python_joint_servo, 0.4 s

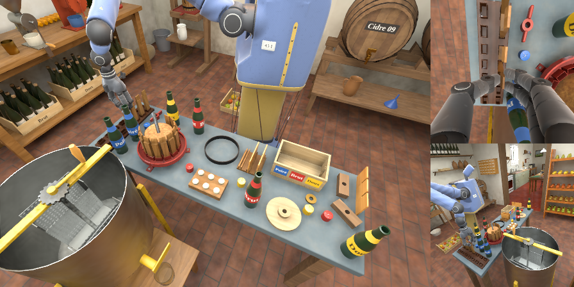R joints 3 120 -29 114 -54 19 36, 470 -734 146, 1 4 -100, 27 96 4, 4, tips 0 -14 176, 15 12 178, -15 13 178. Torso joints 610. Base. Camera 1216 -144 824, -65 -10 -75, -17 99 1
arm.servo_j([0.058, 2.096, -0.508, 1.984, -0.946, 0.339, 0.634])
arm.gripper.move(0.004)
arm.move_thumb(0.000, -0.014, 0.176)
arm.move_index(0.015, 0.012, 0.178)
arm.move_middle(-0.015, 0.013, 0.178)
torso.move(0.610)
base.move(0.000, 0.000, 0.000)

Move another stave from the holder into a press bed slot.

arm.servo_j([0.102, 2.161, -0.486, 1.991, -0.985, 0.411, 0.629])
arm.gripper.move(0.000)
arm.move_thumb(0.000, -0.006, 0.174)
arm.move_index(0.015, 0.005, 0.175)
arm.move_middle(-0.015, 0.008, 0.176)
